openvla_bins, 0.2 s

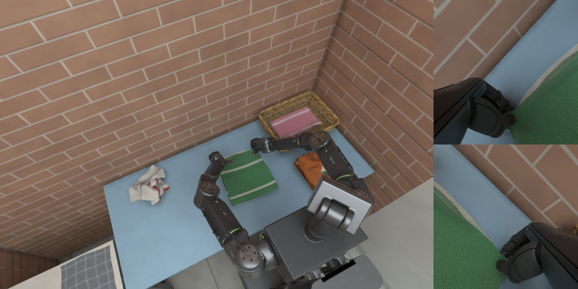R 228 30 1508, 7 53 85, -41 -76 50, 1, tips 13 35 102, 17 49 105, 3 48 105, -10 43 102, -23 44 92. L 8 102 1482, 7 52 85, 29 81 -52, 0, tips 14 -35 102, 18 -48 106, 3 -45 104, -11 -41 102, -23 -43 91. Base. Camera 1328, -7 -52 -85

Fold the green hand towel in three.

128 126 122 131 126 128 0 128 128 128 128 128 128 128 128 128 128 128 128 128 128 128 128 126 123 129 128 128 0 128 128 128 128 128 128 128 128 128 128 128 128 128 128 128 128 128 128
